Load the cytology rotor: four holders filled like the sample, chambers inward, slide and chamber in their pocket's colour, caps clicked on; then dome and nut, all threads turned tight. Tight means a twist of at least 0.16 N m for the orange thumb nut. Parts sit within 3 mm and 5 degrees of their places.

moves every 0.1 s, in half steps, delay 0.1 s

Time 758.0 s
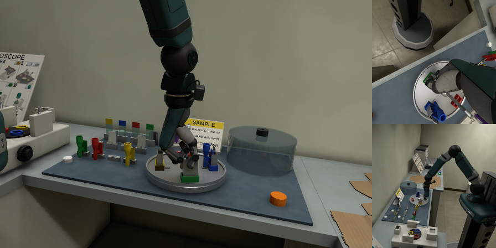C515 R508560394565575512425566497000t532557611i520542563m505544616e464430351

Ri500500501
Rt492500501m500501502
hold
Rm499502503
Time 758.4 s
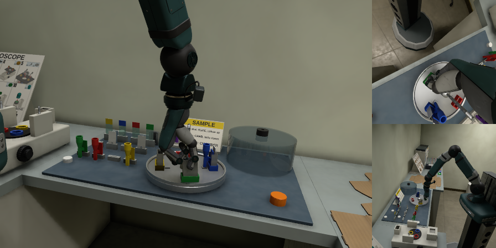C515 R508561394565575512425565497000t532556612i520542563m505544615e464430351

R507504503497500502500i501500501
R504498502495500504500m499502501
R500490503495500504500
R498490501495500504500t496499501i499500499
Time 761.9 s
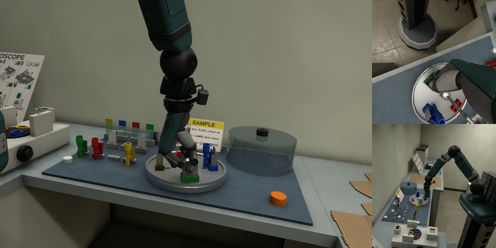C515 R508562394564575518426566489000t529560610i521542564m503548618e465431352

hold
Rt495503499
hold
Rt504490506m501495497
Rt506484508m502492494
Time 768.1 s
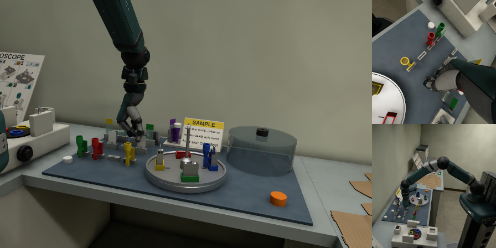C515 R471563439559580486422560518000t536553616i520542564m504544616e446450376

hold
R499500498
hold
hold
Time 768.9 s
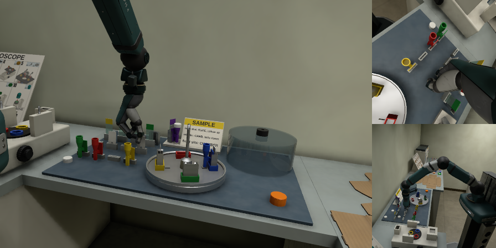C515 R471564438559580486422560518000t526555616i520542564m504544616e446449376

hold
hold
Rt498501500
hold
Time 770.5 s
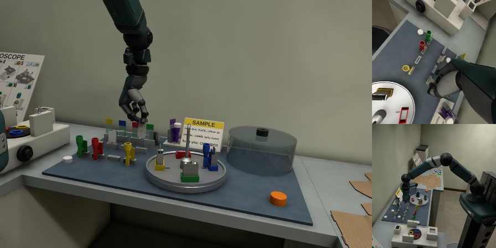C515 R472549436553580472430560538000t517546616i520542564m504546617e445442372

R523450474500564500500m500495497
R528462470500562500500t494502498
R529472469500562500500m499495496
R530480466500564500500
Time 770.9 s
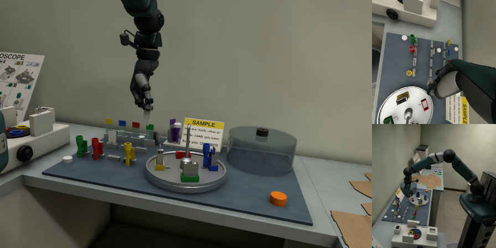C515 R476539430534580451455560566000t518544617i520542564m506544616e448436366

R531486465500564500500
R533490464500564500500
R533496464498564501500
R533498464498562501500
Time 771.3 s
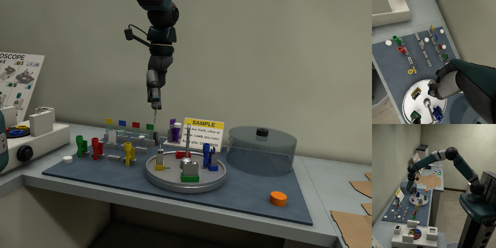C515 R482536422507580440490560579000t516545616i520542564m505543615e452432361

R535500463500562500500
R534500461500564500500
R534498461500564500500
R534500461500562500500
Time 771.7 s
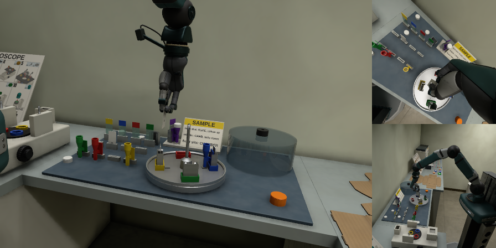C515 R488536414479580443527560575000t516545616i520542564m505543615e456430356

R535500460500562500500
R537502459500564500500
R537504456500564500500
R539506452500562500500
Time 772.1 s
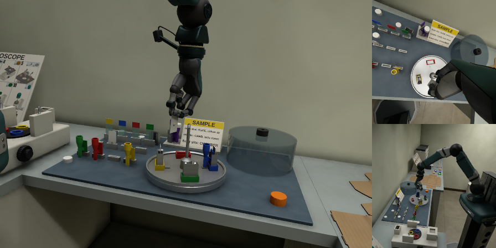C515 R494536406456580459558560554000t516545616i520542564m505543615e460427350

R541510451500562500500
R541520448500560500500
R539532452500556500500
R525540467500542500500
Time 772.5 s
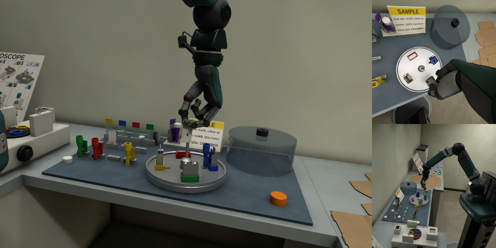C515 R502539397443580480575560527000t516545616i520542564m505543615e464425345

R513542483500524500500
R504528495500510500500
hold
hold
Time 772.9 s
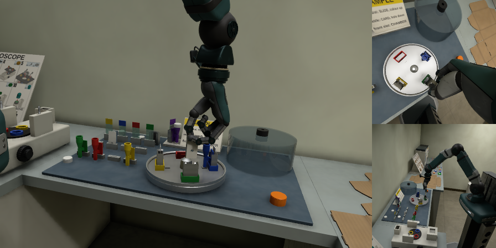C515 R505546393440580492579561510000t516545616i520542564m505543615e468427344

hold
hold
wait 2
R500506500498508501500
R502512499495516504500
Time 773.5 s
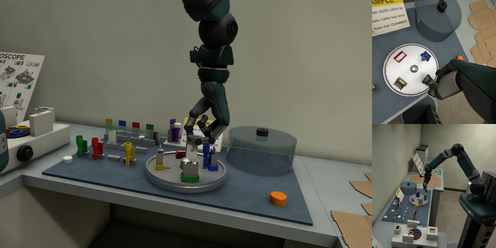C515 R505546393440580492579560510000t516545616i520542564m505543615e468427344

R502516499497512502500
R502516499
R500514500500502500500
R500512500
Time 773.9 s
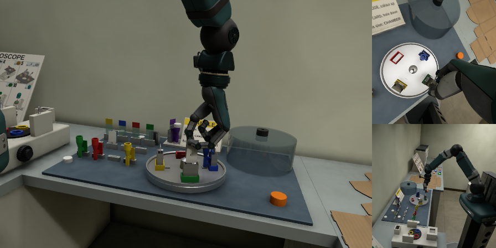C515 R505549393438579495579562503000t516545616i520542564m505543615e469429345

hold
hold
hold
hold
R498510501
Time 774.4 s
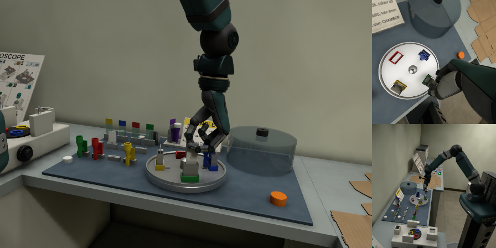C515 R505551393438579496579562503000t516545616i520542564m505543615e470430346

R497518502
R497524502
R500526503
R500524503
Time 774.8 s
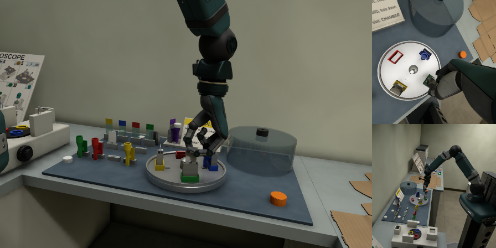C515 R505554393438579495578562503000t516545616i520542564m505543615e471432347

R500518500
hold
hold
hold
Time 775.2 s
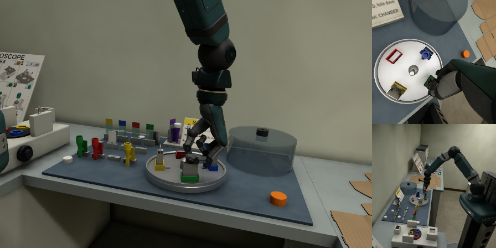C515 R505558393438579495578562503000t516545616i520542564m505543615e472434349

Rt515512498m500502501
Rt515513497m500503502
Rt514512497m500504502
Rt511506497m500501501
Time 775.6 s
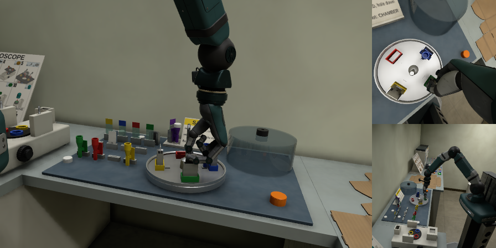C515 R505558393438579496579562503000t527553615i520542564m505544616e472434349

Rt508502498
Rt505501499m500498499
Rm500498499
Rm500497498
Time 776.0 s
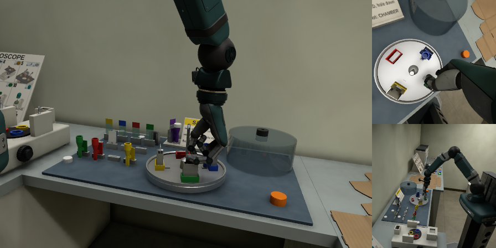C515 R505558393438579496579562503000t538558612i520542564m505545617e472434349

Rt499500500m500499500
Rm500501500
hold
hold
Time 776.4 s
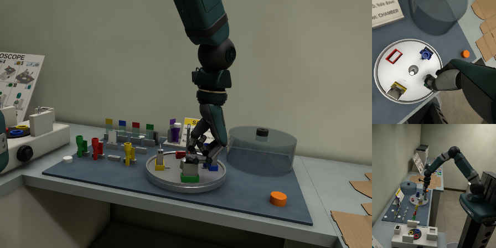C515 R505558393438579496579562503000t537559612i520542564m505544616e472434349

hold
R499486498
R499472498
R500456497
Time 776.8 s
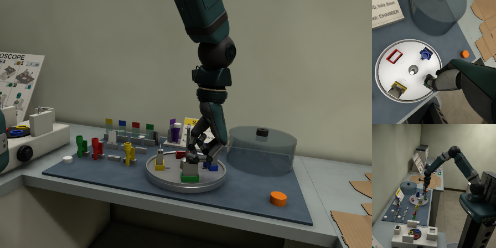C515 R505556393438579496579562503000t537559612i520542564m505545616e471433348

R502448499
R500450500
R498460501
R500478500
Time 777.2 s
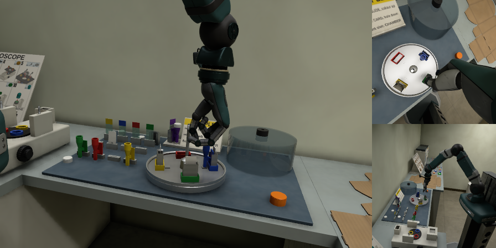C515 R505546393438579496579562503000t537559612i520542564m505545616e468428345

hold
R500500500
hold
hold
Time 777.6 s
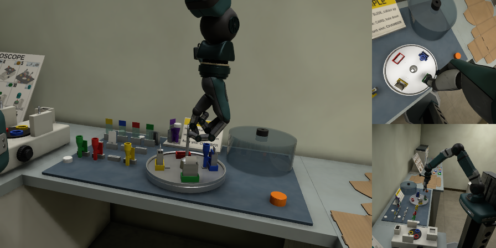C515 R505544393438579496579562503000t537559612i520542564m505545616e467427344

hold
Rt483463511i501495526m501494474
Rt482450513i499518554m501499459
Rt483438509i497549559
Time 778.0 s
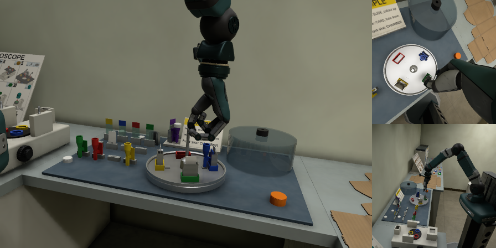C515 R505544393438579496579562503000t530544619i521537576m505539602e467427344

Rt490458502i497561538
Rt494474497i495550508
hold
Ri498510497
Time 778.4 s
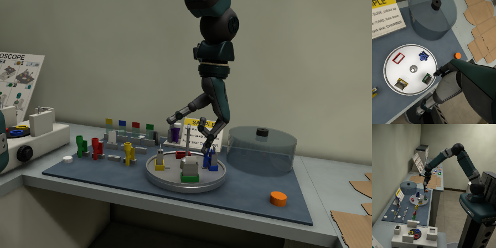C515 R505544393438579496579562503065t516491624i516599626m506544575e467427344

Rt500498499
hold
hold
Rt500499500
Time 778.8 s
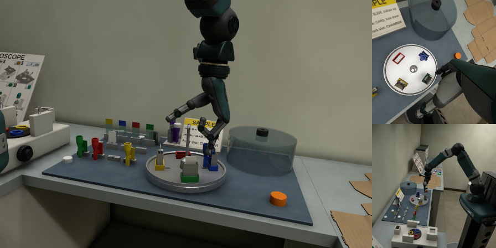C515 R505544393438579496579562503071t515488623i515605624m506544575e467427344

hold
R498490501502494499500t500516502i500491502
R492470506505482496500t500517502i500489502
R481454511509470491500t500515501i500487501
R464450521512456486500t500510500i500489500
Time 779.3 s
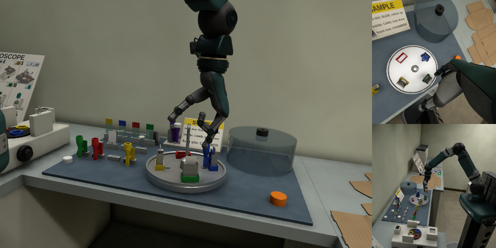C515 R504540394441580492579560511053t515502625i515596626m506544575e465425343

R451456531514446482500t500511500i500490500
R443470534516442481500t500513500i500489500
R443482534515442479500t500511500i500489500
R442488532515442479500t500509500i500489500
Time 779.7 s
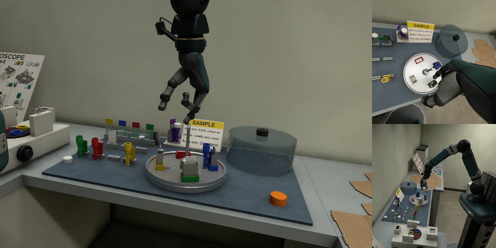C515 R494532399457588481575547548034t515514625i515583626m506544575e455418339

R442492532515442477500t500508500i500488500
R443496531514444475500t500505499i500493499m500500499
R442500529514444475500t500500499i500497500
R442504529513444473500t500506499i500492499
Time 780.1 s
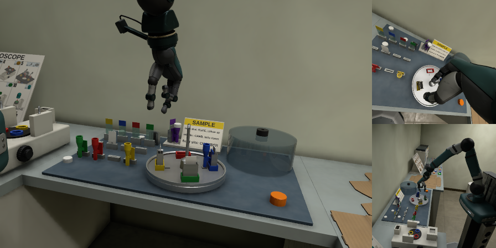C515 R484531406483596478553528580019t515523624i516571625m506543574e447414336

R442508529513446473500t501518496i502480495m500500497
R443514527515446472500t500501500i500498499m500500501
R442524525515446469500t500497501i499505501m500500501
R445536523514446468500
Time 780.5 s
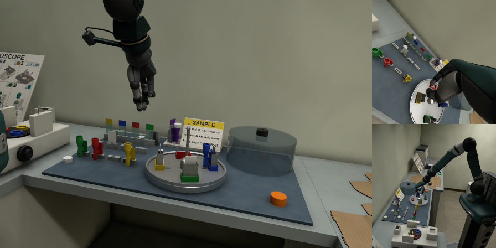C515 R473534411511598486520511597006t516531623i516561623m506543573e441413336

R451550521514450468500
R459564515513454466500
R470568509512460469500t500499500
R481562504508474477500
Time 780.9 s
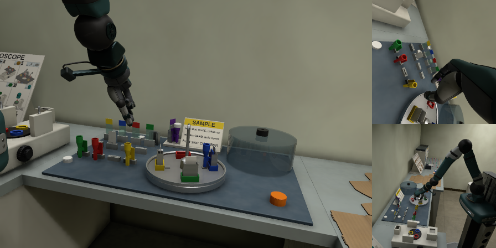C515 R465545416537593504485502599016t515525624i515569625m506543574e440416343

R491546501503486488500
R497524500
R497506500502500499500
hold
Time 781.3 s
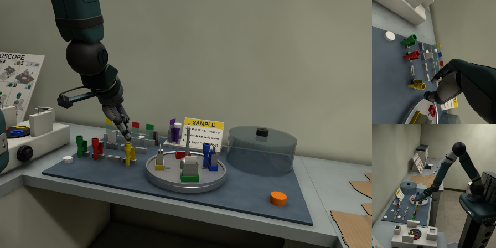C515 R464553416544589510476501597017t515525624i515569625m506543574e442422352

R500498500500500500500
hold
hold
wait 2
R500512503
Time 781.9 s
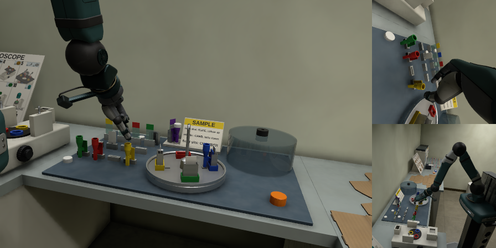C515 R464552416544589511476500597017t515525624i515569625m506543574e442422352

R500522503
R501528502
R501528502
R500524500
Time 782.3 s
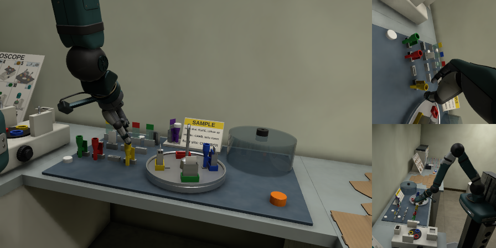C515 R464556417544589511476500597017t515525624i515569625m506543574e443424356

R500516500
R500508500
hold
hold
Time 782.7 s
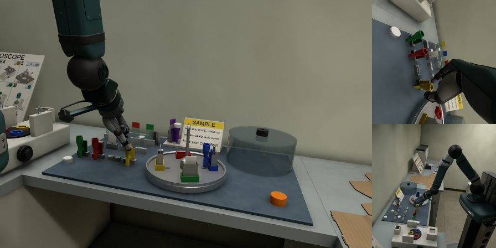C515 R464560417544589511476500597017t515525624i515569625m506543574e444427359

Rt500505500i500495500
hold
Rt500505500i500494500
Rt500504500i500494500
Rt500504500i501494500
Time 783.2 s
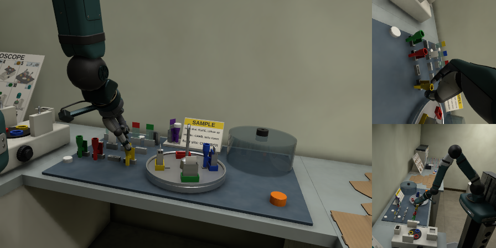C515 R464560417544589511476500597010t515529624i515564626m506543574e444427359

Rt500504500i501494500
Rt499500500i500497500
Rt500504499i500495498m500500499
Rt501507498i501493497m500500497
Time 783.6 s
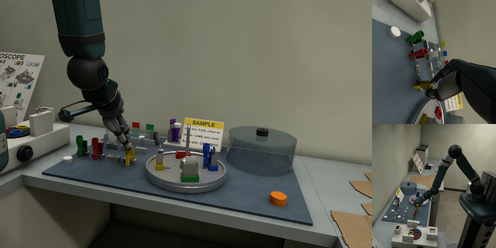C515 R464560417544589511476500597006t515531625i516560626m506543574e444427359

hold
Rt501509498i501493498m500500497
Rm500500497
Rt500508498m500500497
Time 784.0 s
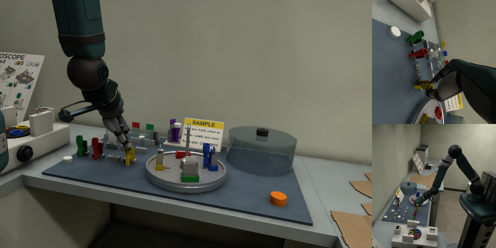C515 R464560417544589511476500597005t515531624i516559625m506544571e444427359

R500498500m500500497
R500484500
R500470500494496499500t501507498i501492498m500500497
R500466503481486494500
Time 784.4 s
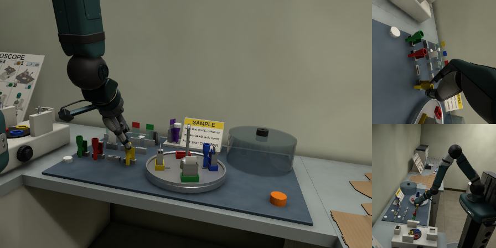C515 R464559417544589511476500597005t515532624i516559626m506544568e443426358

R502466506466476490500
R503468508457466489500m500501498
R506470508453460489500
R510474510450458492500
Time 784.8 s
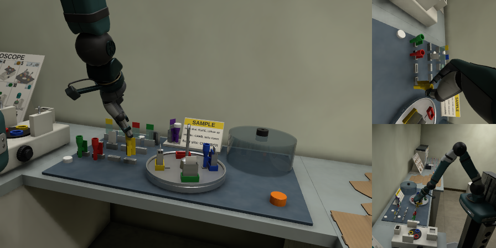C515 R465552417549587499462522590005t515532624i516559626m506544566e441421352

R513478511449456495500
R515484511452456498500
R517488510454454501500
R520492510455454506500
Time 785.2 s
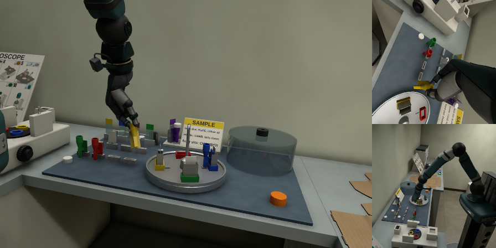C515 R467547419555582486438552559005t515532624i516559626m506545565e441423354

R523494511455454510500
R523496511456452514500
R523498511458452518500
R523500511459454522500
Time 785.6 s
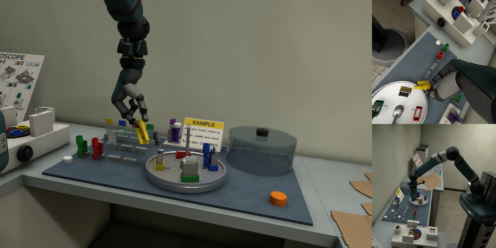C515 R472545421557580480421560516005t515532624i516559626m506545565e445432364

R524502512462456525500
R527502513462456530500
R527504513466456535500
R526510516468460538500
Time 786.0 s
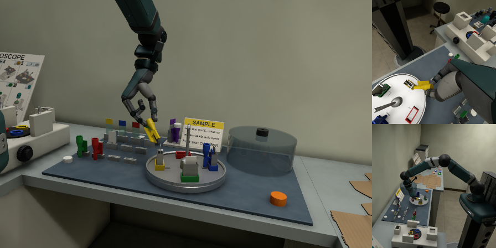C515 R477545424549583474414542472005t515532624i516559626m506545565e451449374

R523516515471464538500
R515524511476474532500
R507528507484484522500
R500520503493492510500
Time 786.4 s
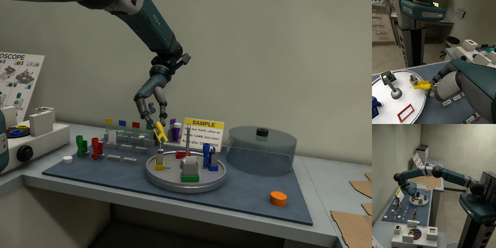C515 R483548426533589468418510444005t515532624i516559626m506545565e457474382

hold
hold
hold
hold
